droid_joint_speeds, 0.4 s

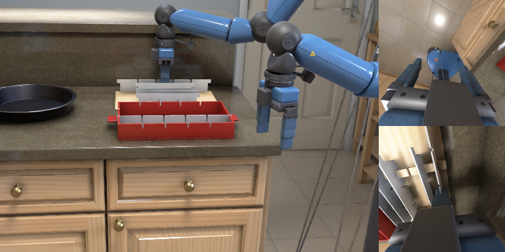R joints 36 24 75 0 -99 -21, 489 -510 44, 1 0 -100, -25 -97 0, 2. L joints -14 5 109 0 -115 14, 444 124 86, 0 0 -100, 0 -100 0, 94. Torso joints 819. Base. Camera 1043 1051 507, -36 -86 -35, -93 37 3

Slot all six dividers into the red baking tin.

[-0.04, 0.01, 0.28, 0.00, -0.29, 0.04, 1.00, 0.00, 0.00, 0.00, 0.00, 0.00, 0.00, 0.00, 0.000, 0.000, 0.000, 0.000]
